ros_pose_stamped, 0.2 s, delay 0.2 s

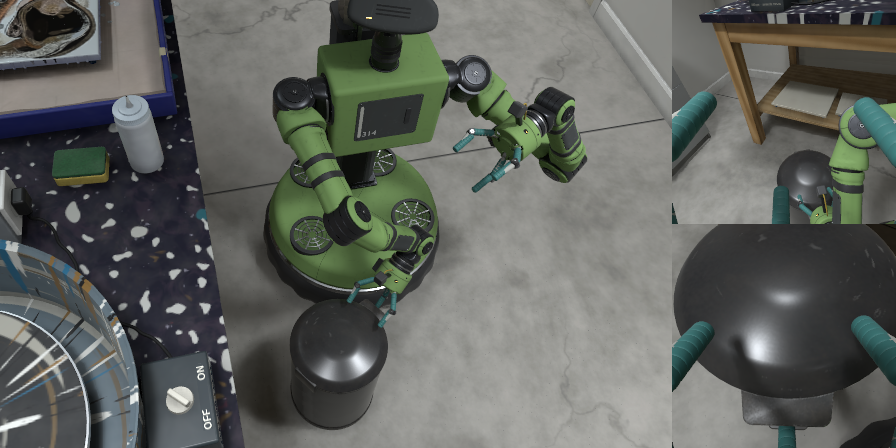R 439 -100 385, 47 -65 -59, -52 -75 41, 102. L 415 68 900, 43 -88 -18, -81 -47 36, 102. Camera 1041 -416 1825, -51 18 -84, 24 97 6
right_pose: {position: {x: 0.4389, y: -0.1001, z: 0.3852}, orientation: {x: 0.873, y: -0.185, z: 0.333, w: 0.303}}
right_gripper: {position: 0.1020}
left_pose: {position: {x: 0.4153, y: 0.0683, z: 0.8998}, orientation: {x: 0.716, y: -0.280, z: 0.470, w: 0.433}}
left_gripper: {position: 0.1020}

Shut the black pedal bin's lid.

right_pose: {position: {x: 0.4360, y: -0.0953, z: 0.3809}, orientation: {x: 0.874, y: -0.184, z: 0.333, w: 0.303}}
